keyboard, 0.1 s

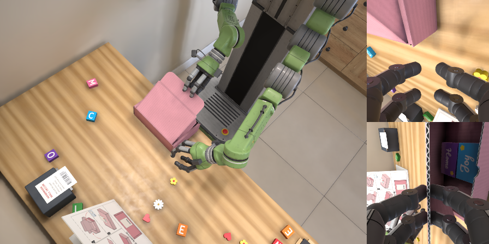R 146 958 612, -54 58 -61, 41 81 41, 0, tips 18 -5 146, 18 7 146, -18 7 146, -18 -6 146. L 116 1036 378, -62 76 21, 47 57 -67, 16, tips 19 16 146, 18 -16 146, -18 -16 147, -18 16 146. Base. Camera 1140, 11 89 45, 99 -13 0

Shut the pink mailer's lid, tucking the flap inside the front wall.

L> a16 f11 w8
